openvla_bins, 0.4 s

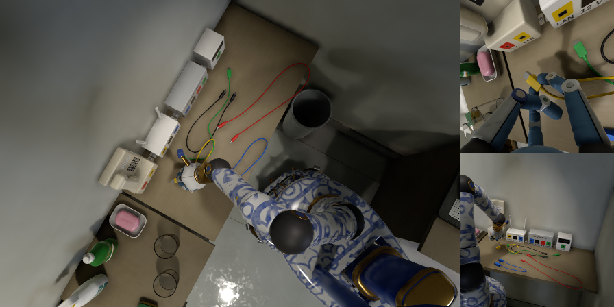R -171 89 1277, -55 15 82, 82 -9 56, 20, tips 0 28 103, 13 1 146, -13 0 146. Base. Camera 1360, -1 -11 -99

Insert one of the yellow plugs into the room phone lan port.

102 135 141 129 141 222 10 128 128 128 128 128 128 128 128 128 128 128 128
